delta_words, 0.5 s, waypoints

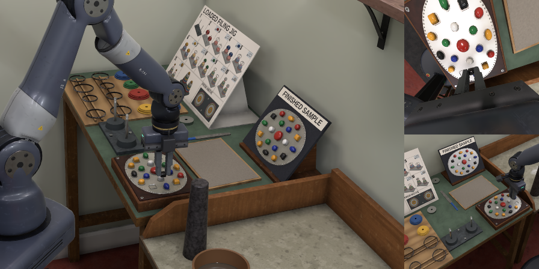R -40 895 1485, 0 100 0, 95 0 31, 14. Camera 972, 3 47 88, 100 -7 0

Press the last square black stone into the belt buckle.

R left 24 down 7 near 21 ccw 5 close 14
